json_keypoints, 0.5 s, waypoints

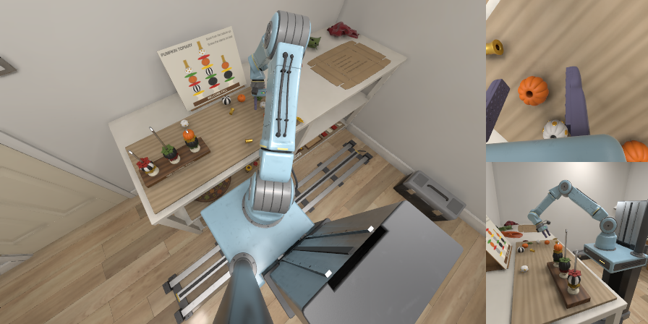R 453 -271 107, -44 32 -84, 57 82 1, 63. Camera -9 147 703, 37 -27 -89, -58 -81 0
{"arm": {"points": [506.4, -309.0, 207.9, 429.1, -304.5, 107.2, 476.9, -236.5, 107.8]}}

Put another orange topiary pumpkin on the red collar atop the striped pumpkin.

{"arm": {"points": [503.9, -344.2, 184.9, 426.9, -347.2, 83.9, 468.6, -275.4, 84.2]}}
